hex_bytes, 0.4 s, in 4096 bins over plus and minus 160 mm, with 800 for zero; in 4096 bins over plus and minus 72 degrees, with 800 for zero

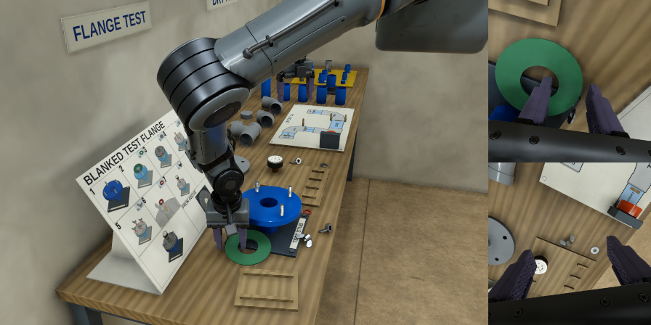R 161 422 1307, 0 100 0, 95 0 30, 94. L -48 609 771, 3 99 16, -100 2 6, 46. Base. Camera 636, -1 45 89, 100 3 0

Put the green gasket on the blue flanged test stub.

8008008008008008000007F980384F800800800EE8800800800
